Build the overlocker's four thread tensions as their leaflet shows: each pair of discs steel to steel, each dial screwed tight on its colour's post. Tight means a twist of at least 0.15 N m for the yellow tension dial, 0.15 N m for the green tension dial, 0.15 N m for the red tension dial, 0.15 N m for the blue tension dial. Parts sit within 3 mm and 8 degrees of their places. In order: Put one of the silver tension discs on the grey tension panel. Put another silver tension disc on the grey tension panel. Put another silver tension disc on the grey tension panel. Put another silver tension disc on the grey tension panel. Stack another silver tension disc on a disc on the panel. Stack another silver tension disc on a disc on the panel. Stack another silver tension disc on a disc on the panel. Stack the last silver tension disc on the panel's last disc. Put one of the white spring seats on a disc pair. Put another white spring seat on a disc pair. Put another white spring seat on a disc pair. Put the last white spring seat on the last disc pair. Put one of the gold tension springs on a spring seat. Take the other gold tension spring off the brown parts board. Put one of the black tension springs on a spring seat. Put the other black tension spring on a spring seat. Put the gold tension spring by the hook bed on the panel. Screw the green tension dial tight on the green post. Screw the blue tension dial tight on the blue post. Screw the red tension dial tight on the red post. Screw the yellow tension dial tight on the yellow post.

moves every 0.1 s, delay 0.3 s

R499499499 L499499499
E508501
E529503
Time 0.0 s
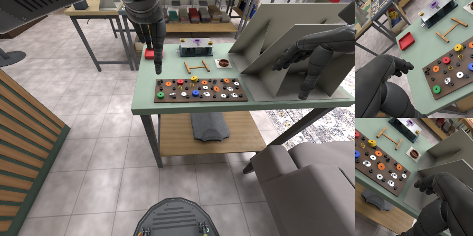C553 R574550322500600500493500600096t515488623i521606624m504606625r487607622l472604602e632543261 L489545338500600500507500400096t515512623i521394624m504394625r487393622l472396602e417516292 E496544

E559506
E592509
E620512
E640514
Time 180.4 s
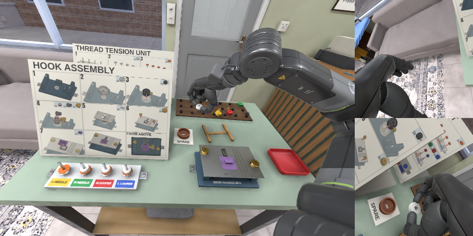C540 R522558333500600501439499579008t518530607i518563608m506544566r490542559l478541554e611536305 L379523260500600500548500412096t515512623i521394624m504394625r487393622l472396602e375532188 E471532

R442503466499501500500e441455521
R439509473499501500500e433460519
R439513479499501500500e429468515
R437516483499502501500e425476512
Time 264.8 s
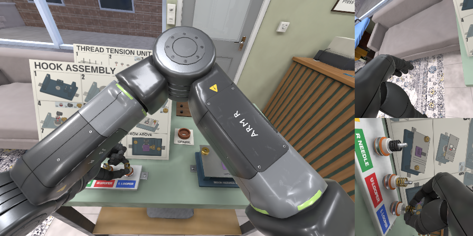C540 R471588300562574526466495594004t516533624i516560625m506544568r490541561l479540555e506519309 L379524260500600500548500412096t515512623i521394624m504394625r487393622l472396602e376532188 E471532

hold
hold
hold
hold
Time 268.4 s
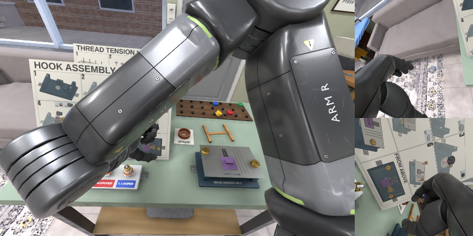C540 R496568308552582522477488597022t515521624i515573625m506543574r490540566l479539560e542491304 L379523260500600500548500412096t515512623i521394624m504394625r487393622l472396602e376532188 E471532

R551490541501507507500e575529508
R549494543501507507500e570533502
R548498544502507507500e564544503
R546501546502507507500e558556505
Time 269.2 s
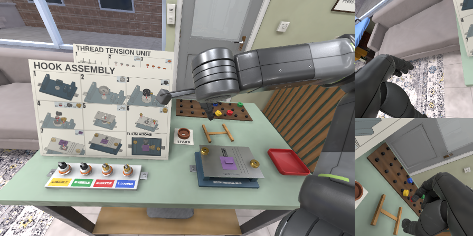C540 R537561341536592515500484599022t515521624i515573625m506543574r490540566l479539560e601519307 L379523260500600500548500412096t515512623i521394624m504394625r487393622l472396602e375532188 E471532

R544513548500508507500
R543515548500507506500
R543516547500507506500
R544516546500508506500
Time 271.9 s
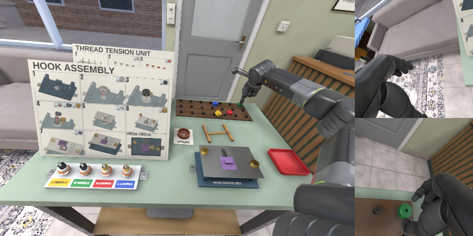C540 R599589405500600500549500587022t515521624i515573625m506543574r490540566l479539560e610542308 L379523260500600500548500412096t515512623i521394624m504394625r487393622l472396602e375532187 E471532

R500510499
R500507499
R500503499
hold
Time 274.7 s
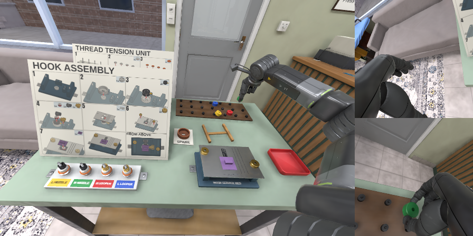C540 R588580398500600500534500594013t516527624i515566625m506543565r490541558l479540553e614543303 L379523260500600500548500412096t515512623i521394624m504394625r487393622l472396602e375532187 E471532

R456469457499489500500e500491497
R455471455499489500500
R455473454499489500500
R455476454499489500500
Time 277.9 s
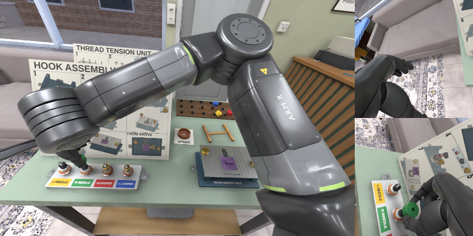C540 R442579300500600500425500566013t516527624i515566625m506544563r490542556l478541551e530512319 L379523260500600500548500412096t515512623i521394624m504394625r487393622l472396602e376532188 E471532

R502499500
R503499500
hold
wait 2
R500501500
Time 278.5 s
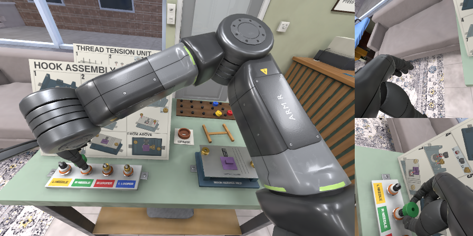C540 R443580300500600500425500566013t516527624i515566625m506544563r490542556l478541551e531512319 L379523260500600500548500412096t515512623i521394624m504394625r487393622l472396602e376532188 E471532

R499503501499500500500
R500503501
R501502501
R501501500
R501502499
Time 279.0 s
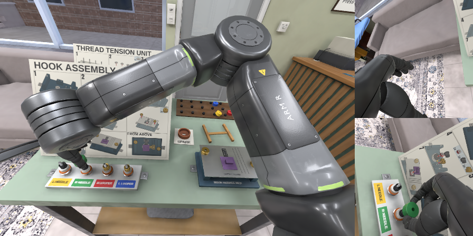C540 R442581300500600499425501566013t516527624i515566625m506544563r490542556l478541551e530513319 L379523260500600500548500412096t515512623i521394624m504394625r487393622l472396602e376532188 E471532

R501504499
R501506499
hold
hold
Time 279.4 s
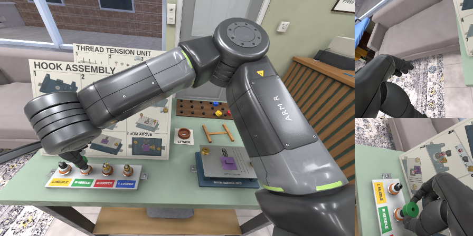C540 R442582300500600499425500566013t516527624i515566625m506544563r490542556l478541551e530514319 L379523260500600500548500412096t515512623i521394624m504394625r487393622l472396602e376532188 E471532

R502500500
hold
Rt500505499i501494499r500501499l500501500
Rt500502500i500498500r500501500
R502499499t500499500i500501500r500499500l500499500
R505501497t500499500i500501500r500499500l500499500
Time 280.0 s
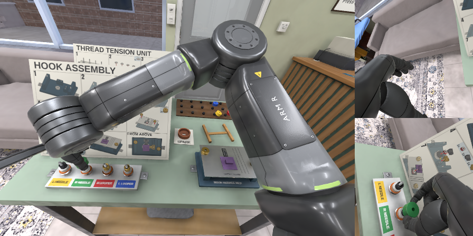C540 R442583300500600499425500566013t516527624i515566625m506544563r490543556l478541551e530515320 L379523260500600500548500412096t515512623i521394624m504394625r487393622l472396602e376532188 E471532

R509503496t500498500i500502500
R512502499t500497500i500501500
R515501502t500496500i500500499
R517500501t500498500i501497499
R516500496i501494499
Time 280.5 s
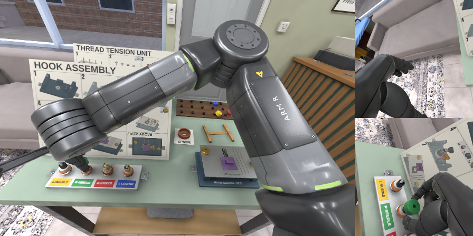C540 R444584299500600499425500566018t515525624i515573626m506544563r490542556l478541551e531515320 L379524260500600500548500412096t515512623i521394624m504394625r487393622l472396602e376532188 E471532

R514499491i501492499
R511499486i501491499
R505499482i502490499
R499499480i502491499
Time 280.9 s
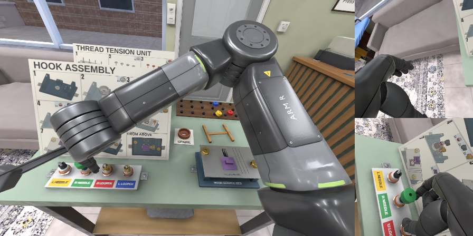C540 R449584299500600500425500566023t515523624i514577626m506544563r490542556l478541551e535514321 L379523260500600500548500412096t515512623i521394624m504394625r487393622l472396602e376532187 E471532

R490499482i502495499
R484501491e482498493
R484501500i501504501
R487500507i500506502
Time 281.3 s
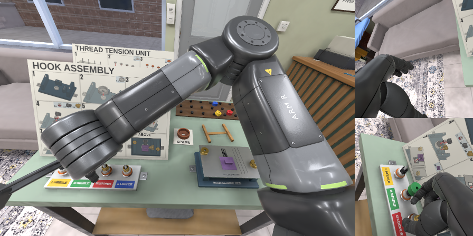C540 R450584293500600500425500566017t515523624i515565624m506544563r490542556l478541551e533513320 L379523260500600500548500412096t515512623i521394624m504394625r487393622l472396602e375532187 E471532

R491499512i499508502
R494500514i499509501
R500500515i498509501
R505499516i498509501
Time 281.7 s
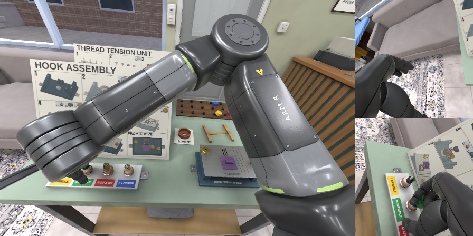C540 R444584294500600499424501565017t515523624i517564624m506544563r490542556l478541551e528513319 L379523260500600500548500412096t515512623i521394624m504394625r487393622l472396602e376532188 E471532

R511499514
R515499509i498499500
R515498502
R514499496i499495500
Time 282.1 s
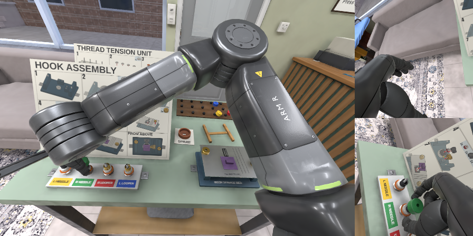C540 R444585299500600499424501566022t515523624i516576626m506544563r490542556l478541551e530514320 L379524260500600500548500412096t515512623i521394624m504394625r487393622l472396602e376532188 E471532

R513499491i500494499
R511499487i501493499
R505499483i501491499
R499499480i502491499
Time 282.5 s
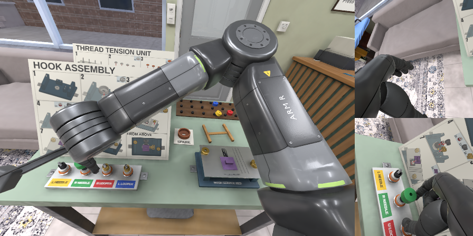C540 R450585299500600500425500566023t515523624i513578626m506544563r490542556l478541551e536514321 L379523260500600500548500412096t515512623i521394624m504394625r487393622l472396602e376532187 E471532

R490499480i502490499
R482500484i502493499
R481501497i501500500
R485502506i500504501
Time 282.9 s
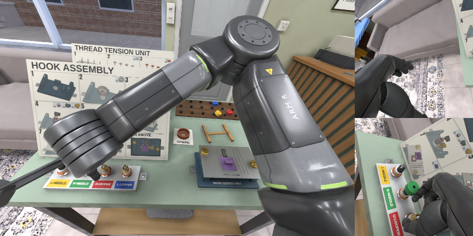C540 R450584292499600500426500567018t515523624i515566624m506544563r490542556l478541551e531512319 L379523260500600500548500412096t515512623i521394624m504394625r487393622l472396602e375532187 E471532

R491501512i500505501
R496500514i499507502
R501499515i499508502e504500501
R505499516i498508501
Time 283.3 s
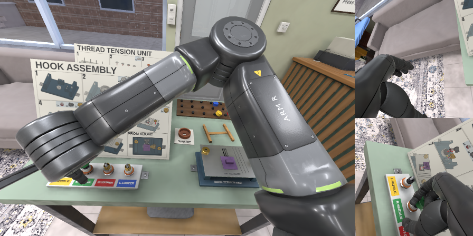C540 R444585294500600499424501566016t515523624i516564624m506544563r490542556l478541551e528514319 L379524260500600500548500412096t515512623i521394624m504394625r487393622l472396602e376532188 E471532

R511499514i498505500
R515500509i498500500
R516499502i498497500
R515498495i499495499
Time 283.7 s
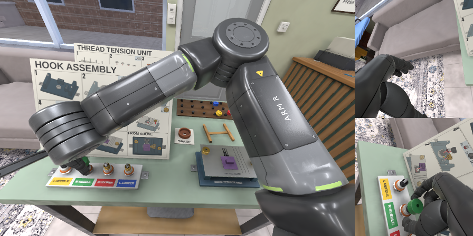C540 R445584299500600499424501566022t515523624i516576626m506544563r490542556l478541551e532514320 L379523260500600500548500412096t515512623i521394624m504394625r487393622l472396602e376532188 E471532

R512498491i500494499
R510499487i501493499
R505499483i501492499
R499499480i502491499
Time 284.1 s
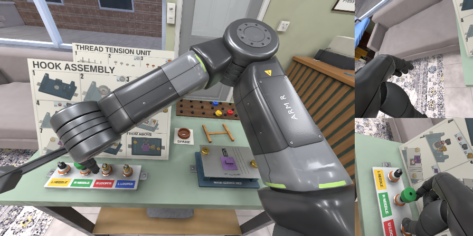C540 R450584298500600500425500566023t515523624i513576626m506544563r490542556l478541551e536514321 L379523260500600500548500412096t515512623i521394624m504394625r487393622l472396602e376532187 E471532

R490499481
R483500487i501498500
R482502498
R486502506i500504501
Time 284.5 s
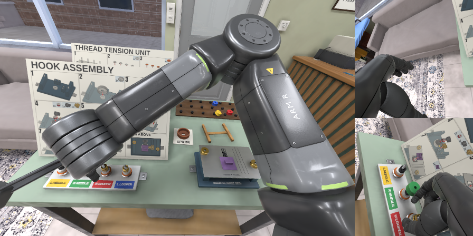C540 R450584292499600500425500567017t515523624i515565624m506544563r490542556l478541551e531512319 L379523260500600500548500412096t515512623i521394624m504394625r487393622l472396602e375532187 E471532

R491501512i500505501
R495500514i499507501
R500499516i499508501
R505499516i498509501
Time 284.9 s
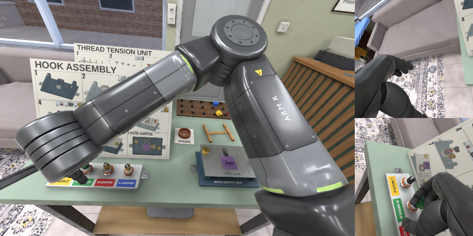C540 R445584293500600499425500566017t515523624i516564624m506544563r490542556l478541551e528513319 L379523260500600500548500412096t515512623i521394624m504394625r487393622l472396602e376532188 E471532

R507500513i498507501
R505500506i498501500
Ri498498500
Ri499497500
